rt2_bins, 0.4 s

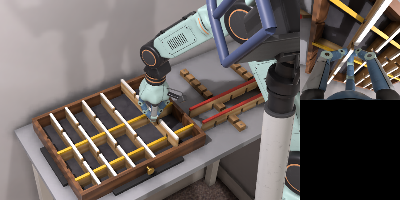R 454 102 76, 2 1 -100, 5 100 1, 2, tips 0 -13 146, 5 4 144, -4 4 145. Base. Camera -369 746 1137, 57 -44 -69, -58 -81 3

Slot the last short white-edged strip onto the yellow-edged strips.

0 130 127 123 128 128 128 200 128 128 128 128 128 128 128 128 128 128 128 128
